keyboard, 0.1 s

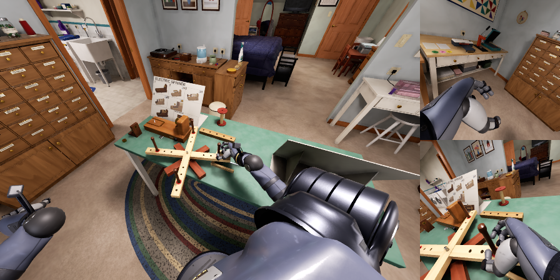R 36 564 472, -79 57 20, 24 0 97, 14, tips 17 26 107, 18 67 108, 6 43 69, -10 40 61, -22 40 55. L -607 503 179, -48 57 66, 81 0 59, 49, tips 15 -15 124, 24 -78 126, 6 -78 125, -10 -40 66, -21 -39 59. Base. Head -36 45. Camera 662, 0 71 71, 100 0 0

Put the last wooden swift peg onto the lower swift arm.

R> middle 0 0 2 ring 0 0 1 L> x1
